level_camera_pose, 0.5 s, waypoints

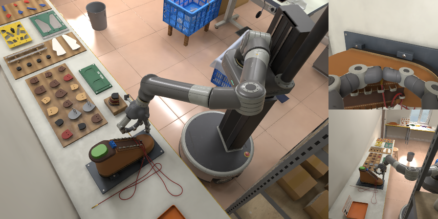R -124 1006 562, -39 86 -33, 69 51 52, 0, tips 0 -12 158, 30 108 169, 0 8 160, -30 110 168. Base. Camera 1128, 4 82 57, 100 -5 0
R469751390461586467569551552000t500500500i500500500m500500500r500500500 B500500500

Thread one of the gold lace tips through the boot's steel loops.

R468751392461586468569551552000t500502499i500498501m500497498r500496502
